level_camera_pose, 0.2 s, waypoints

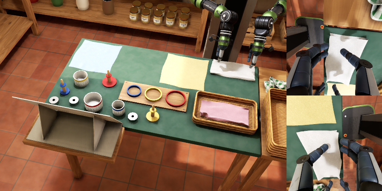R 460 1138 1261, 0 100 0, 22 0 97, 30, tips 0 -24 146, 12 23 146, -12 23 146. L 634 1137 1213, 0 100 -1, -22 -1 -97, 30, tips 0 24 146, 12 -23 147, -12 -23 147. Base. Camera 1187, 1 76 65, 100 -1 0
R615784565500600500522500597030t500500500i500500500m500500500 L659784553500600499478499403030t500500500i500500500m500500500 B500500500

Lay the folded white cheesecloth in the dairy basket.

R614782560500600500523500597030m500501501 L658782548500600500478499403030
